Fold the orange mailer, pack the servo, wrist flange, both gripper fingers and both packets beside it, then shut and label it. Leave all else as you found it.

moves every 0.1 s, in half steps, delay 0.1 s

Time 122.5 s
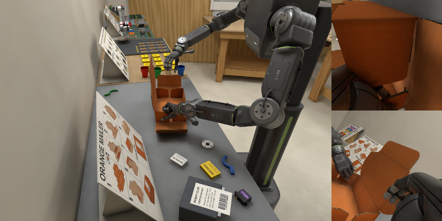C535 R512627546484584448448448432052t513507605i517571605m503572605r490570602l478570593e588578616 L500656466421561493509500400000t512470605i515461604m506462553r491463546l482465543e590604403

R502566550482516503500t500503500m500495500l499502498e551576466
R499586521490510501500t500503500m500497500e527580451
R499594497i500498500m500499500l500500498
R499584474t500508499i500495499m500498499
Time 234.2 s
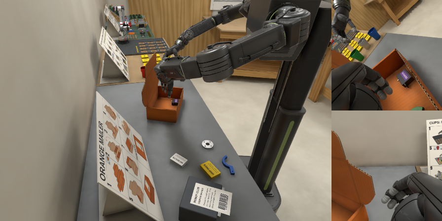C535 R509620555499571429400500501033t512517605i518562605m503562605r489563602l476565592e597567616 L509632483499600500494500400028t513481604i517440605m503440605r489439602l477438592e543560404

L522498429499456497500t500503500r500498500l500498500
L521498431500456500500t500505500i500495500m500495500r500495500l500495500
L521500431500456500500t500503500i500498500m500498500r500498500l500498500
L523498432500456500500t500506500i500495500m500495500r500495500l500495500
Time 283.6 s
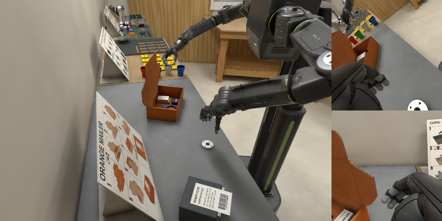C535 R509620554499571429400500502033t512517605i518562605m503562605r489563602l476565592e597567616 L551633423500600500525500403065t512500605i518422606m503421606r489421602l477423591e603547363

L497598520499512502500
L500592512499508502500
L503582507499504502500
L503566502
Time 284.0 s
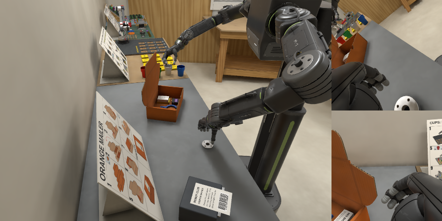C535 R509620554499571429400500502033t512517605i518562605m503562605r489563602l476565592e597567616 L550650426500600500517500402065t512500605i518422606m503421606r489421602l477423591e588553366

L503550499
L500530500
hold
hold
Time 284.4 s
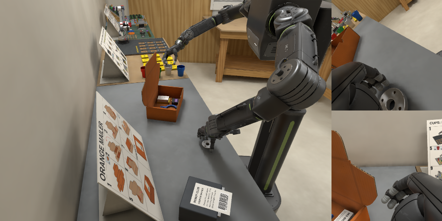C535 R509620554499571429400500502033t512517605i518562605m503562605r489563602l476565592e597567616 L551660426500600500517500401065t512500605i518422606m503421606r489421602l477423591e583559369

Lt500499500i500501500m500502500r500502500l500503501
Lt500493500i500506500m500508500r500508500l500508501
Lt500490500i500510500m500512500r500511500l500511501
Lt500490500i500510500m500512500r500511500l499507499
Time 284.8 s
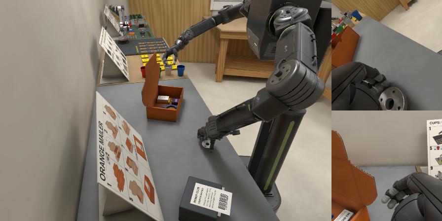C535 R509620554499571429400500502033t512517605i518562605m503562605r489563602l476565592e597567616 L550661426500600500517500401061t512498605i518424606m504424605r490424602l478428592e583559369

Lt500491500i500508500m500505500r500505500l499501498
Lt500502500m499500500r500504500l499499499
Lt500498500i499501500m500501500r500504500l500501500
Lt501493499i499503499m500503499
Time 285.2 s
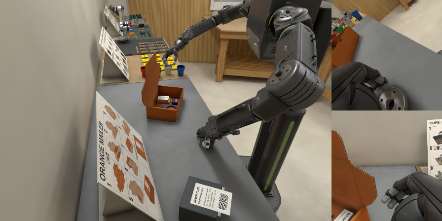C535 R509620554499571429400500502033t512517605i518562605m503562605r489563602l476565592e597567616 L550661426500600500517500401046t512491605i518432606m503432606r490434602l477433592e583559369

L503498499t501487499i499505499
L503484499t501489499m500503499
L503468499t500488498i500508499m500506499r500502500l500503500
L501446498
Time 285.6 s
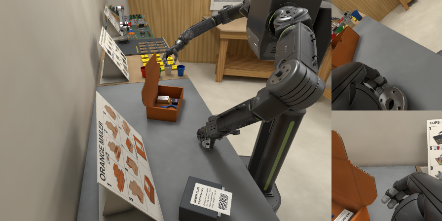C535 R509620554499571429400500502033t512517605i518562605m503562605r489563602l476565592e597567616 L551660426500600500517500401045t513490605i517432605m503432605r490437602l477435592e583559369

L503430499r500502500
L502414501t500488499
L502406501
L500400500
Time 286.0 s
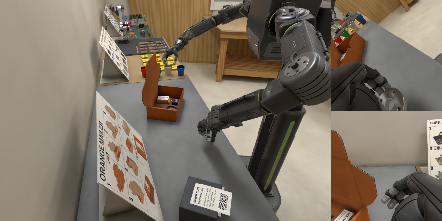C535 R509620554499571429400500501033t512517605i518562605m503562605r489563602l476565592e597567616 L551648426500600500517500401044t512490604i518433605m503433605r490439602l477438592e589553366

L502406501
L502434501
L502468501
hold
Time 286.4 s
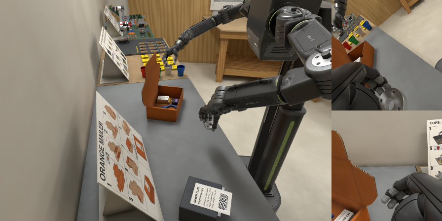C535 R509620554499571429400500501033t512517605i518562605m503562605r489563602l476565592e597567616 L551632426499600500517500401044t512490604i518433605m503433605r490439602l477438592e599548363

hold
hold
hold
hold
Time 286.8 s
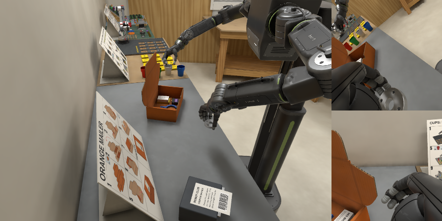C535 R509620554499571429400500502033t512517605i518562605m503562605r489563602l476565592e597567616 L550631426500600500517500401044t512490604i518433605m503433605r490439602l477438592e600548363

R503498502
L502498501
R503500502
hold
L502500501
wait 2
L482498538500504500500
L460498574501508503500
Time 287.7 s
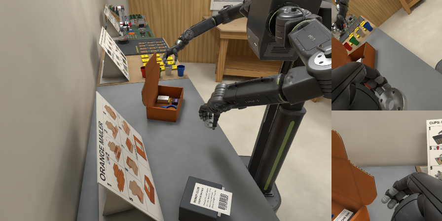C535 R509620555499571429400500502033t512517605i518562605m503562605r489563602l476565592e597567616 L550632426500600500517500401044t512490604i518433605m503433605r490439602l477438592e600548363

L443498601500510504500e380516532
L440498606500510504500e372510544
L442498607500510504500
L443498608500510504500
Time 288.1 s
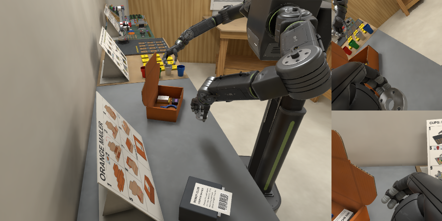C535 R509620555499571429400500502033t512517605i518562605m503562605r489563602l476565592e597567616 L541632441498600500511500401044t512490604i518433605m503433605r490439602l477438592e582550368

L444498607501510505500
L443498606501510505500
L440496606501510505500
L440496606501510505500t499487499e411508589
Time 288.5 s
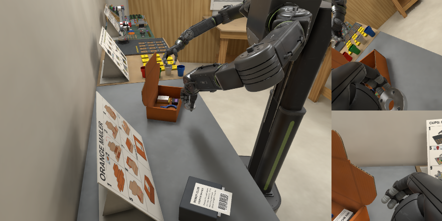C535 R509620555499571429400500502033t512517605i518562605m503562605r489563602l476565592e597567616 L531632461496600500505500400044t512490604i518433605m503433605r490439602l477438592e562552380

L442498607501510505500
L440498606501510505500
L442498607501510505500
L443496606501510505500
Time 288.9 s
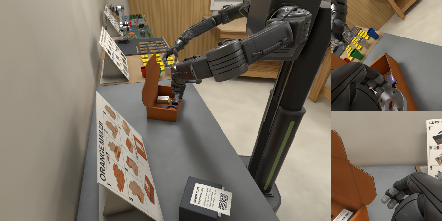C535 R509620555499571429400500502033t512517605i518562605m503562605r489563602l476565592e597567616 L519632480494600500498500400044t511490605i518433605m503433605r490439603l477438592e547554396

L443498606501510505500
L441498605501510505500e461522610
L441498605501510505500
L444502599501510505500
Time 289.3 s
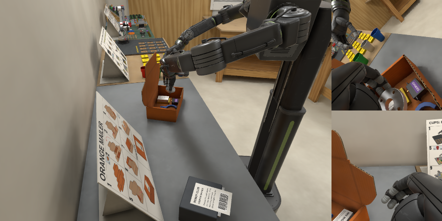C535 R509620555499571429400500502033t512517605i518562605m503562605r489563602l476565592e597567616 L509632499492600500492500400044t511490605i518433605m503433605r490439603l477438592e538559415

L461534568
L483570532t501487498m501505499
L497588505
L502586497e517554529
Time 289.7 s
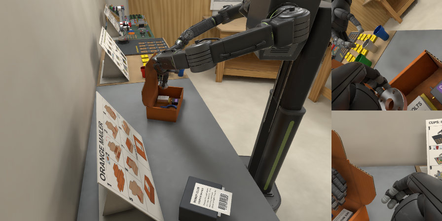C535 R509621555499571429400500502033t512517605i518562605m503562605r489563602l476565592e597567616 L501637513491600501487500401044t511490605i518433605m503433605r490439603l477438592e536566431

L501568494
L502550497t501491500i500505500m500504500
L502528497t500497500i500502500m500501500
Lt500501500i500499500m500499500r500499500l500499500
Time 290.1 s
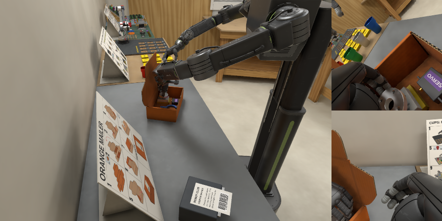C535 R509620555499571429400500502033t512517605i518562605m503562605r489563602l476565592e597567616 L501650513490600501487500401044t512490604i518433605m504433605r490439603l477438592e539574436

Lt500501500r500498500l500498500
Lt500501500i500498500m500498500r500497500l500497500
Lt500502500i500497500m500497500r500497500l500497500
Lt500505500i500494500m500494500r500493500l500493500
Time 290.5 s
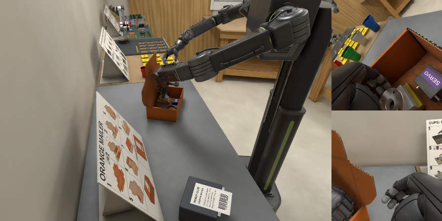C535 R509620555499571429400500502033t512517605i518562605m503562605r489563602l476565592e598567616 L501652513490599501487500401048t511492604i518432605m504431605r489437603l477436592e539575436

Li500494500r500488500l500490500
Lt501503500
hold
Lt501500500l500498499
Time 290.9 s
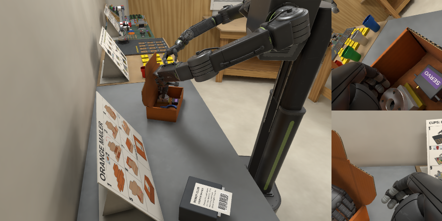C535 R509620555499571429400500502033t512517605i518562605m503562605r489563602l476565592e597567616 L501652513490599501487500401058t512497605i518425605m504426605r489426603l477425592e539575436

Ll500498499
hold
hold
hold
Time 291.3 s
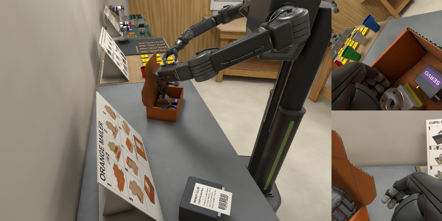C535 R509620555499571429400500502033t512517605i518562605m503562605r489563602l476565592e597567616 L501652513490599501487500401059t513497604i518425605m504425605r489425603l477423591e539575436

hold
L502498497
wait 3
L505466496
L510434492t500499500
L519408481501496498500i500501500l500502501e480434448
L524406468504490493500t500498500i500502500m500502500r500502500e486430435
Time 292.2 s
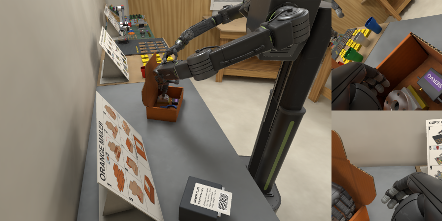C535 R509621555499571429400500501033t512517605i518562605m503562605r489563602l476565592e597567616 L501647512490599501487500401059t513497604i518425605m504425605r489425603l477423591e538572433

L521424450508480486500t500495500
L512448435511472481500t500498500i500502500r500501500l500502500
L504468428512468477500t500497500r500502500
L498478426513466475500t500493500i499505500m500503500r500503500l500502500
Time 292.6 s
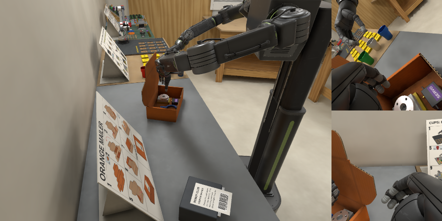C535 R509620555499571429400500501033t512517605i518562605m503562605r489563602l476565592e598567616 L504633505495600505498505400053t513493605i518427605m504427605r489426603l477426592e537562420

L497484428515466476500t500499500i499500500m500501500
L496486425515466476500t500495500i500503500m500502500r500503500l500503500
L498484426515466476500t500501500m500502500l500502500
L495484427515466476500t500497500i500502500m500501500r500503500l500502500e534500441
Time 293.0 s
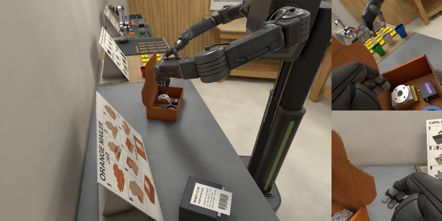C535 R509620555499571429400500501033t512517605i518562605m503562605r489563602l476565592e598567616 L504630492508599514520512403048t513489605i517429605m504429605r490429603l477428592e542562406

L494486429515466476500t500492499i500504499m500503499
L492486429515466476500t500501500i500501500m500501500r500503500l500502500
L489486430514466478500t500497500i500503500m500502500
L486486431514466478500t500502500m500502500r500502500l500502500
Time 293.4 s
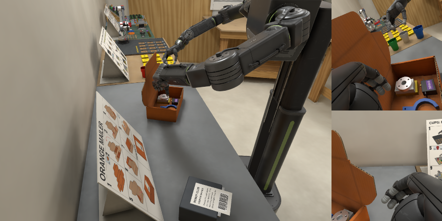C535 R509620555499571429400500502033t512517605i518562605m503562605r489563602l476565592e598567616 L503627480518595525543516411040t513485604i518433605m504431605r490432603l477430592e549562396

L485488432514466478500t500497500i500501500m500501500
L481488435515466476500t500493499i500503500m500502500r500502500l500502500
L478490435513466475500t500501500i500501500m499500500e525498475
L473488437514466478500t500497500i500503500m500502500e520496479
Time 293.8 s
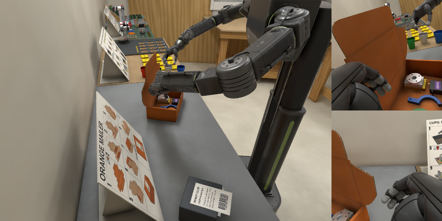C535 R509620555499571429400500501033t512517605i518562605m503562605r489563602l476565592e598567616 L500625468525589538563515424036t513483604i518435605m504433605r490434603l477433592e555563388

L472490438514466478500t500503500i500501500m500503500
L471490440514466478500r500501500l500501500
L469490439514466478500t500502500
L468490441514466478500m500501500r500501500l500501500
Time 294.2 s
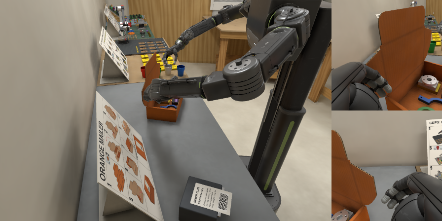C535 R509620555499571429400500502033t512517605i518562605m503562605r489563602l476565592e597567616 L495623457528581551579510440034t513484604i518437605m503436605r490436603l477434592e559563384

L469490439514464478500t500496500i500502500l500501500
L472490443514466478500t500500501i500499500
L482494461509478485500i501500500
L493496481504490493500t500501500i500499500
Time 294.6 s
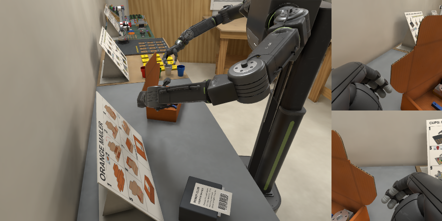C535 R509620555499571429400500502033t512517605i518562605m503562605r489563602l476565592e597567616 L489621447526573564591502459032t513483604i518438605m503437605r490436603l477435592e562563382

hold
L502498501
hold
hold
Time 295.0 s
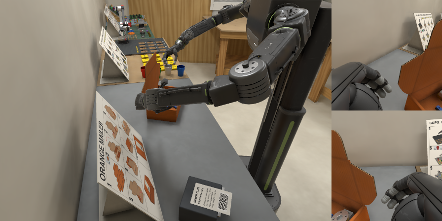C535 R509620555499571429400500502033t512517605i518562605m503562605r489563602l476565592e597567616 L487620445526570566593500463034t513483604i518437605m503437605r490436603l477435592e562563382

hold
hold
L503500502
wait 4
Re502512497
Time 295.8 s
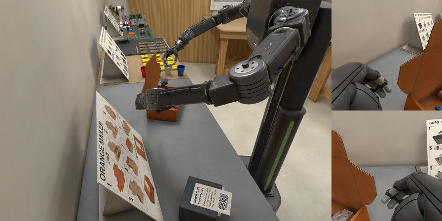C535 R509620555499571429400500502033t512517605i518562605m503562605r489563602l476565592e597567616 L488620445526571566593500463034t513483604i518437605m503437605r490436603l477435592e562563382

R501498498e510528492
Re514542488
Re519552484
Re521558477
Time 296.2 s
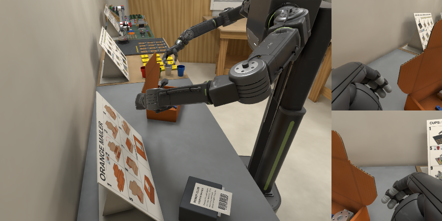C535 R509620554499571429400500501033t512517605i518562605m503562605r489563602l476565592e599570615 L488620445526571566593500463034t513483604i518437605m503437605r490436603l477435592e562563382

Re522564471
Re522570464
Re522578457
Re517572457
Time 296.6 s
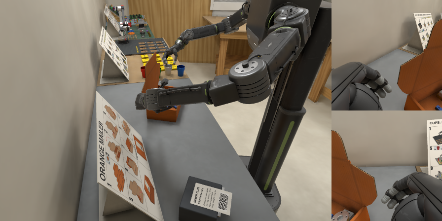C535 R509620554499571429400500501033t512517605i518562605m503562605r489563602l476565592e603581610 L488620445526571566593500463034t513483604i518437605m503437605r490436603l477435592e562563382

R503500502
hold
hold
hold
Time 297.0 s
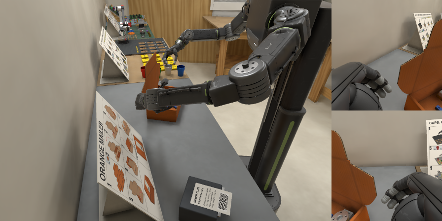C535 R509620555499571429400500502033t512517605i518562605m503562605r489563602l476565592e606590605 L488620445526571566593500463034t513483604i518437605m503437605r490436603l477435592e562563382

hold
L502498501e505518503
Le511534505
Le517546506
Le518550509
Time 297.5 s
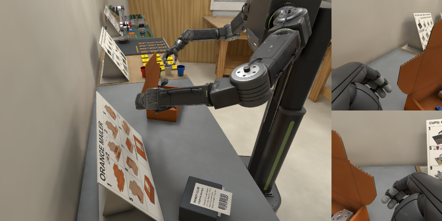C535 R509620555499571429400500502033t512517605i518562605m503562605r489563602l476565592e606590605 L488620445526571566593500463034t513483604i518437605m503437605r490436603l477435592e563566382

Le518554513
Le517556518
Le515556521
Le515558525
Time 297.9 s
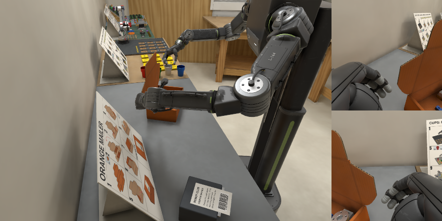C535 R509620555499571429400500501033t512517605i518562605m503562605r489563602l476565592e606590605 L488620445526571566593500463034t513483604i518437605m503437605r490436603l477435592e567575384

Le514560532
Le512556533
hold
hold
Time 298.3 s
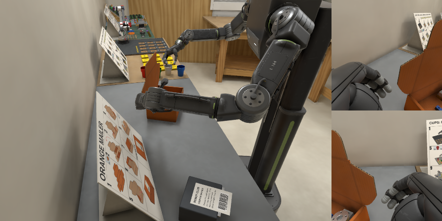C535 R509620555499571429400500501033t512517605i518562605m503562605r489563602l476565592e606590605 L488620445526571566593500463034t513483604i518437605m503437605r490436603l477435592e570585389

hold
hold
R501498498e498510492
Re502528478
Re503548460
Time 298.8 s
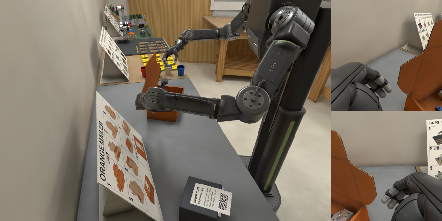C535 R509620555499571429400500501033t512517605i518562605m503562605r489563602l476565592e606590605 L488620445526571566593500463034t513483604i518437605m503437605r490436603l477435592e570587390

Re504558447 L501498498
Re502562438
Re499546448
hold
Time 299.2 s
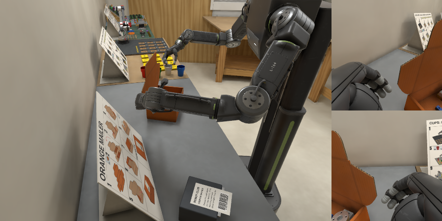C535 R509620555499571429400500501033t512517605i518562605m503562605r489563602l476565592e607599597 L487620445526571566593500463034t513483604i518437605m503437605r490436603l477435592e570587390

hold
hold
R492500498490512501500 L494500510508488498500i500501500m500501500r500501500l500501500
R478502494481522505500i500499500m500499500l500499500 L483502520518478497500
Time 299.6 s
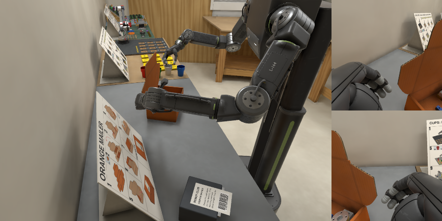C535 R509620554499571429400500502033t512517605i518562605m503562605r489563602l476565592e607602593 L487620445526571566593500463034t513483604i518437605m503437605r490436603l477435592e570587390

R470504491475528506500 L477504526525472497500t500495500i500502500
R468504487474530508500t500501500r500499500 L476504528528470496500t500499500m500501500r500501500l500501500
R468504487473532507500 L474504527528470496500t500496500i500502500
R468504487473532507500l500499500 L475504529528470496500t500501500i500501500m500502500r500502500l500501500
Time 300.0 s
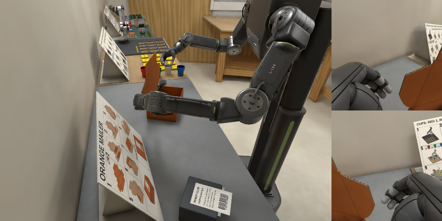C535 R504621553486561422401498516032t512517605i518562605m503562605r489562602l476564592e607607587 L483621449517561578597502478030t513481604i518439605m503438605r490437603l477436592e571591393

R470504484473532507500t500505499i500498500m500499500r500499500 L476502532528468496500m500501500l500501500
R470504480474530508500t500502500m500498500r500498500l500498500 L481504535525468497500t500501500i500501500m500502500l500502500
R478502468482526506500t500504500m500499500 L491502541517472499500t500496499i500502500m499500500
R484500460491522504500t500500501i500499500m500498500l500498500 L502502546510478499500t500499500m500501500r500502500l500502500
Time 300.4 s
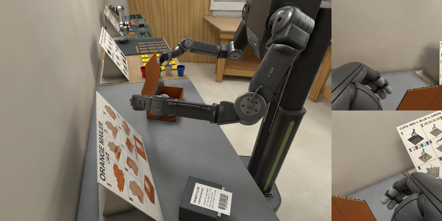C535 R497621550468546417407499535028t513520604i518560605m503561605r489561602l476563592e608612578 L478621455502546589600501497029t513481604i517440605m503440605r490439603l477437592e573596397

R491498453496520502500t500503500i500498500r500499500 L510498548504482500500t500497500
R493498454499516502500t500499500i500499500 L512498545502484501500t500493499i500504500m500502500
R496498467500510500500 L511498532t500499500i500501500m500500501
Lt500503500i500499500m500501500
